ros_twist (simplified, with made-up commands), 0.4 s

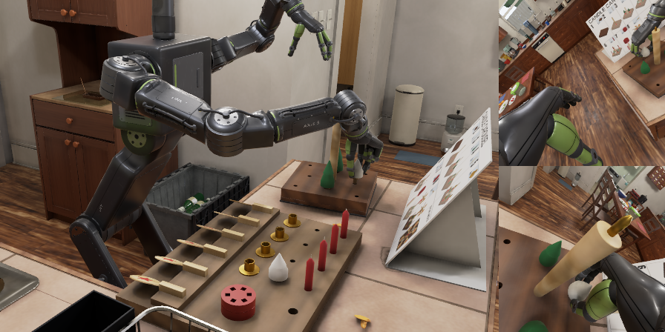R 591 37 80, -1 1 -100, 31 95 1, 28, tips 15 24 124, 23 67 125, 6 67 125, -10 43 56, -22 42 51. L 340 340 321, 0 0 -100, -100 0 0, 96, tips 15 12 123, 21 -106 124, 4 -106 125, -13 -107 122, -28 -104 102. Base. Camera 813 -1186 563, -37 85 -37, 91 41 3

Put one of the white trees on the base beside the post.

right_twist: {linear: {x: 0.002, y: 0.000, z: -0.014}, angular: {x: 0.00, y: 0.00, z: 0.00}}
right_gripper: {position: 0.014}
right_thumb: {thumb_x: 0.000, thumb_y: 0.000, thumb_z: 0.000}
right_index: {index_x: 0.000, index_y: 0.000, index_z: 0.000}
right_middle: {middle_x: 0.000, middle_y: 0.000, middle_z: 0.000}
right_ring: {ring_x: 0.000, ring_y: 0.000, ring_z: 0.000}
right_little: {little_x: 0.000, little_y: 0.000, little_z: 0.000}
left_twist: {linear: {x: 0.000, y: 0.000, z: 0.000}, angular: {x: 0.00, y: 0.00, z: 0.00}}
left_gripper: {position: 0.096}
left_thumb: {thumb_x: 0.000, thumb_y: 0.000, thumb_z: 0.000}
left_index: {index_x: 0.000, index_y: 0.000, index_z: 0.000}
left_middle: {middle_x: 0.000, middle_y: 0.000, middle_z: 0.000}
left_ring: {ring_x: 0.000, ring_y: 0.000, ring_z: 0.000}
left_little: {little_x: 0.000, little_y: 0.000, little_z: 0.000}
cmd_vel: {linear: {x: 0.000, y: 0.000}, angular: {z: 0.000}}
